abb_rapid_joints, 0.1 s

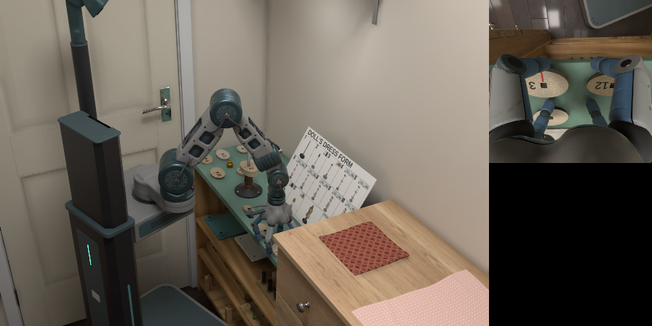R joints 100 -58 29 124 0 27 -66, 270 -377 23, 0 0 -100, 91 41 0, 94, tips 0 -57 157, 56 0 157, 0 56 157, -55 0 157. Torso joints 558. Base. Camera -1000 -1467 1300, 62 60 -50, 70 -71 0
MoveAbsJ [99.6,-57.7,28.6,124.3,-0.1,27.3,-65.8], vmax, fine, tool0;
g_MoveTo 93.8;
Set_thumb [0.0,-56.7,157.3];
Set_index [56.1,0.0,157.3];
Set_middle [0.0,56.1,157.1];
Set_ring [-55.5,0.0,157.3];
Set_torso [558.2];
Set_base [0.0,0.0,0.0];

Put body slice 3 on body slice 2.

MoveAbsJ [99.6,-57.6,29.7,124.4,0.0,25.9,-65.9], vmax, fine, tool0;
g_MoveTo 97.0;
Set_thumb [0.0,-57.6,157.3];
Set_index [58.4,0.0,157.2];
Set_middle [0.0,58.5,157.1];
Set_ring [-57.8,0.0,157.2];
